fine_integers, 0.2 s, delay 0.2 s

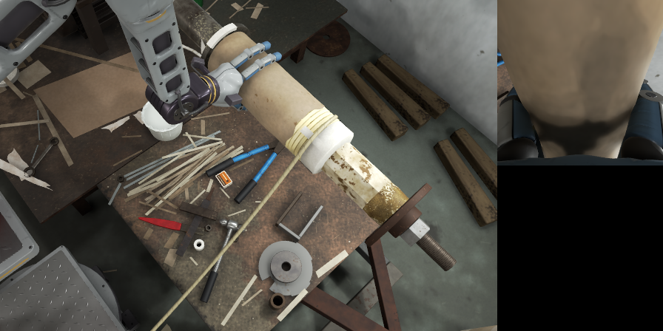R 821 -57 513, 88 -3 -47, 47 0 88, 126, tips 19 -73 146, 18 74 146, -18 73 146, -18 -72 147. Camera 379 -470 1321, 31 29 -90, 75 -66 5
82095,-5679,51336,15663,15347,9083,12610,1854,-7345,14628,1842,7433,14581,-1842,7280,14607,-1842,-7199,14695

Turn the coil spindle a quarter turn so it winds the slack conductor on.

82366,-5668,50676,17336,17059,7344,11803,1854,-7157,14705,1842,6603,14892,-1842,6771,14801,-1842,-6465,14941
